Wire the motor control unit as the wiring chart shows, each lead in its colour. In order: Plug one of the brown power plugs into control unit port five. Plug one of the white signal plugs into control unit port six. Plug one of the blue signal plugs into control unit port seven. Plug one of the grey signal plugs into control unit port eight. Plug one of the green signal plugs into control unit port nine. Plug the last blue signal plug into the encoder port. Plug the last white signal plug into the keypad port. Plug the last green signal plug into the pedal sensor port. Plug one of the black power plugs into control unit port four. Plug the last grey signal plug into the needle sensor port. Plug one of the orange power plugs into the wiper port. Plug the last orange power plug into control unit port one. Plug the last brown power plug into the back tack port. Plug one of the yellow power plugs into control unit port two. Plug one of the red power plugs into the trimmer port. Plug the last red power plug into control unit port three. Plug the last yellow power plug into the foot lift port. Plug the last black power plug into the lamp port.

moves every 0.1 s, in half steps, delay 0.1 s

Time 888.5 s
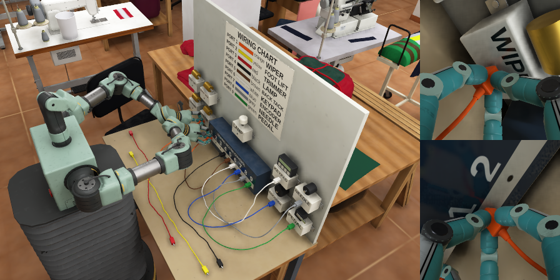C542 R506801586571560537448580470008t500492647i513506645m487506645e478747498 L496802619574551544544414527008t500509644i514497644m488497644e393743618

Lt500502504
Lt500503505
hold
Lt500507501i511494499m490494498
Lt500508497i510494498
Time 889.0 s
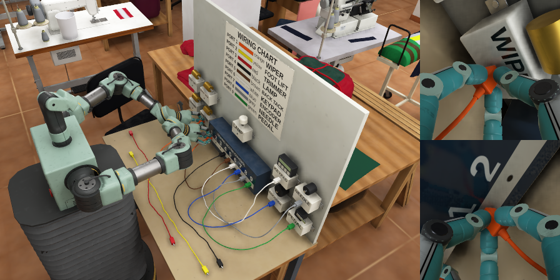C542 R506801586571560537448580470008t500492648i513506645m487506645e478747498 L496802619574551544543414527010t500513650i514497644m488497644e393743618

Lt500513497
Lt500513497i509495500m488493500
Lt500507496i502499501m495497501
L500496497t500500499i499501502m498499502
Lt500496500i497502501m502501501
